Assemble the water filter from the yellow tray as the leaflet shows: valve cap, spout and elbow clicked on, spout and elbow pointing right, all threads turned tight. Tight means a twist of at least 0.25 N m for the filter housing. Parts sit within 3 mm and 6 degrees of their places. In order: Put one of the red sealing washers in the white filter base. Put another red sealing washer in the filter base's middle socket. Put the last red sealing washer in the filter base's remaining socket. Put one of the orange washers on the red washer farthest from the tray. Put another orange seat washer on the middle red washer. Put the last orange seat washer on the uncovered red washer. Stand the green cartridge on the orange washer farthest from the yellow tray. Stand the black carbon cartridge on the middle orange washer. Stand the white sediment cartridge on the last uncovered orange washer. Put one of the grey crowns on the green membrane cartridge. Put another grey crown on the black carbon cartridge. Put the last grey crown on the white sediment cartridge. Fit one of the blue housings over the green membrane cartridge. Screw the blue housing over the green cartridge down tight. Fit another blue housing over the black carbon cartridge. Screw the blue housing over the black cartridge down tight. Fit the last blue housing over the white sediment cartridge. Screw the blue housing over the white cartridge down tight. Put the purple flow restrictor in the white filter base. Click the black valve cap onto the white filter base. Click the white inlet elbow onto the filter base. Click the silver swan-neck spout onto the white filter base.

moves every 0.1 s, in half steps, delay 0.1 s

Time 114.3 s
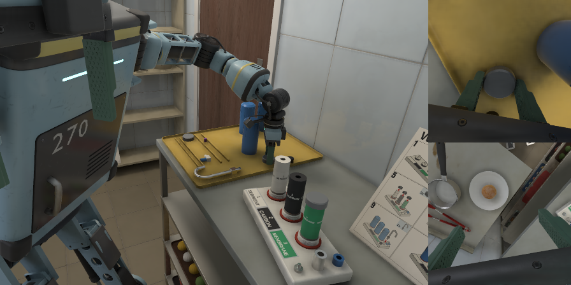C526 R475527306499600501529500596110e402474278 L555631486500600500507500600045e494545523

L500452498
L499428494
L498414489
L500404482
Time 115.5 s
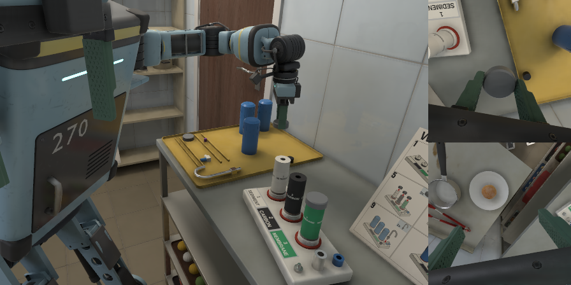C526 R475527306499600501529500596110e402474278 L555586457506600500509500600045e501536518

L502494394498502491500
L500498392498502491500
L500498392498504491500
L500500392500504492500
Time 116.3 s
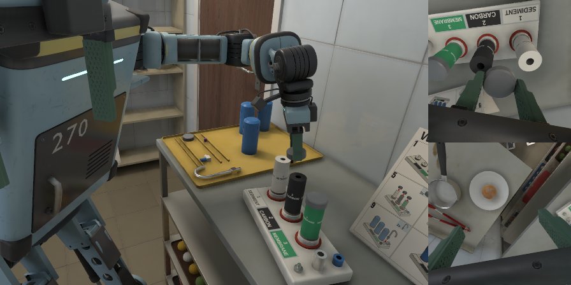C526 R475528306499600501529500596110e402474278 L555587411516599499511499599045e523537487

L499538473498500498500
L499524494
hold
hold
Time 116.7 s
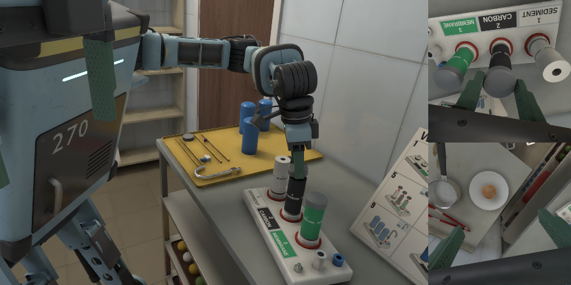C526 R475527306499600501529500596110e402474278 L555592405518598498512500599045e525540480

hold
L500506500
L500512500500500498500
L500512500
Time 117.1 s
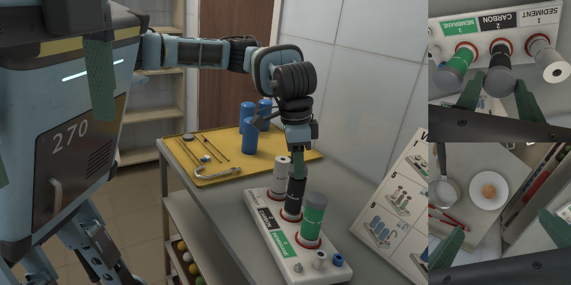C526 R475527306499600501529500596110e402474278 L555593405518598498512500599045e525540480

L500508500
L502506498
L504504499
L506502499
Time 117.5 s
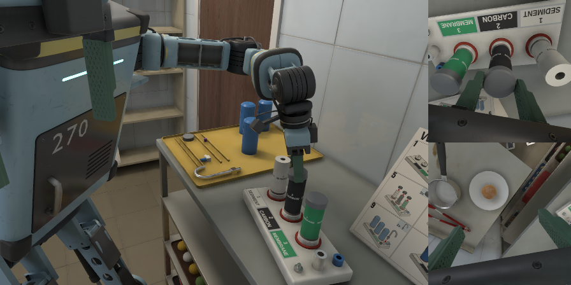C526 R475527306499600501529500596110e402474278 L555595404518598498512500599045e525541480

hold
L502504500499500506500
L500506500500500510500
L500508500503500515500
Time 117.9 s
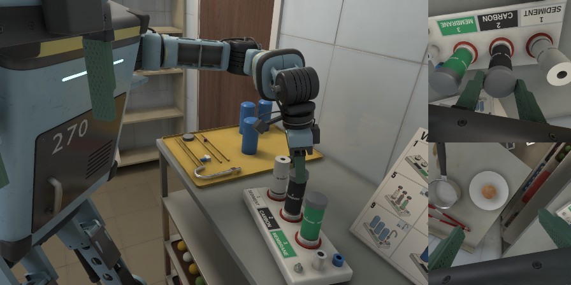C526 R475527306499600501529500596110e402474278 L556596404516599498512500599045e525542480

L500508500503500517500
L498510500501500516500
L498510500501500515500
L498506500
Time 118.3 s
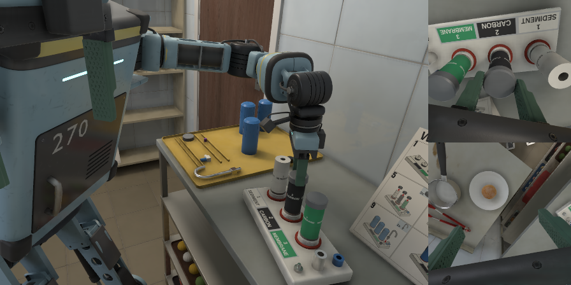C526 R475527306499600501529500596110e402474278 L556598404504600499512500599045e526543477

hold
hold
hold
L500502500500500500510
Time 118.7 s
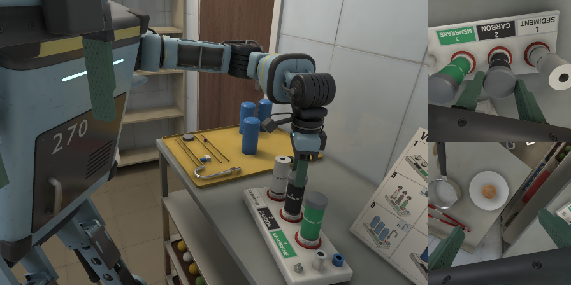C526 R475527306499600501529500596110e402474278 L556598404502600500512500599045e526543476

hold
hold
hold
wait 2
L502478500
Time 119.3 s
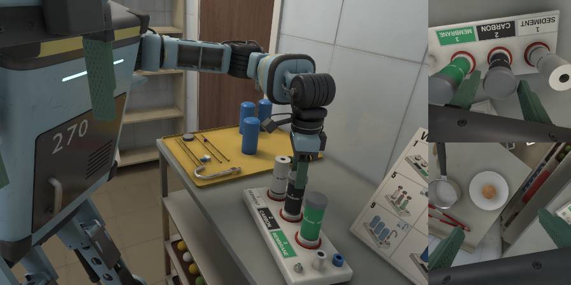C526 R475527306499600501529500596110e402474278 L556598404502600500512500599055e526543476

L499458506500498500505
L490454531500488500500
L478462559500476500500
L474474576500468500500
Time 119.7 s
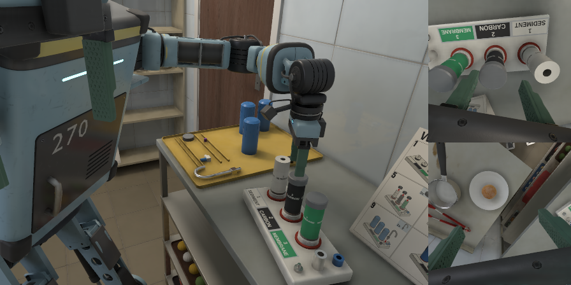C526 R475528306499600501529499596110e402474278 L554590409502600500506500600060e526540479

L472488584500464502500
L469498588500464502500
L467500589500464502500
L466500593500464502500
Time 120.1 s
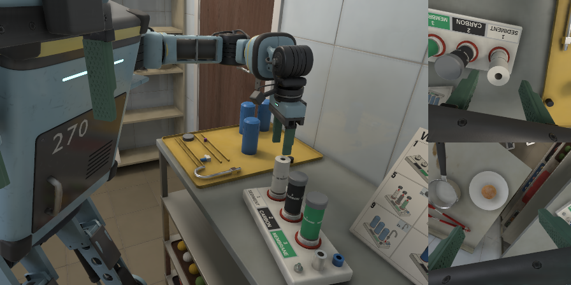C526 R475528306499600501529499596110e402474278 L548588428501600500479501598060e519539497

L463500597502464500500
L462500596502466500500
L460500596500468502500
L458500595500468502500
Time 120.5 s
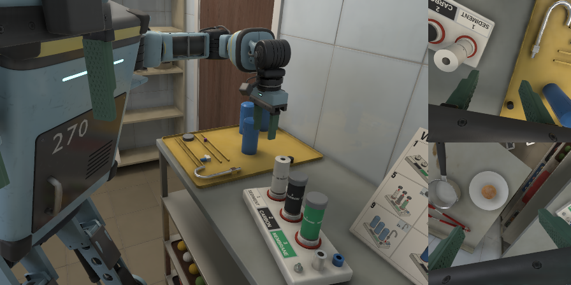C526 R475527306499600501529499596110e402474278 L539588448501600500453500589060e505538515

L454502593500468500500
L452502592500470500500
L451500590500470502500
L447500589500470502500
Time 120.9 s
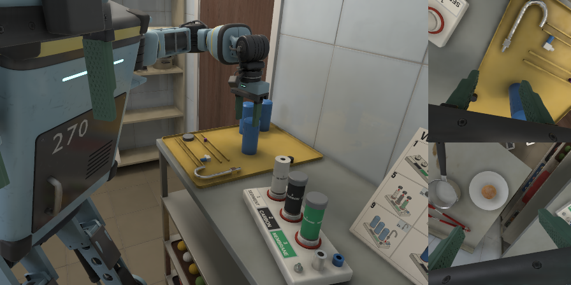C526 R475527306499600501529499596110e402474278 L529588469501600500434501575060e485536530

L443504588502472500500
L441506586502472500500e387490532
L440506583500470502500e383490523
L437510579498470502500e385486511
